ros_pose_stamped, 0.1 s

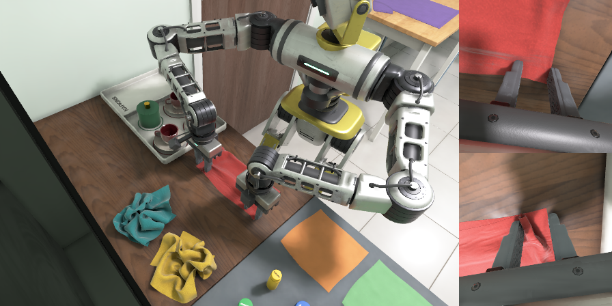R 390 -160 14, 0 1 -100, -15 -99 -1, 32. L 420 52 14, 0 0 -100, 15 99 0, 32. Base. Camera 813 236 750, -53 -38 -76, -63 78 5
right_pose: {position: {x: 0.3898, y: -0.1597, z: 0.0138}, orientation: {x: -0.997, y: 0.076, z: -0.001, w: 0.003}}
right_gripper: {position: 0.0315}
left_pose: {position: {x: 0.4201, y: 0.0517, z: 0.0144}, orientation: {x: 0.075, y: 0.997, z: 0.001, w: 0.002}}
left_gripper: {position: 0.0317}
base: {forward: 0.0000, left: 0.0000, turn_left: 0.000}

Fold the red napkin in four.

right_pose: {position: {x: 0.3889, y: -0.1617, z: 0.0278}, orientation: {x: -0.997, y: 0.076, z: -0.001, w: 0.002}}
right_gripper: {position: 0.0314}
left_pose: {position: {x: 0.4211, y: 0.0528, z: 0.0284}, orientation: {x: 0.074, y: 0.997, z: 0.002, w: 0.001}}
base: {forward: -0.0002, left: 0.0000, turn_left: 0.000}
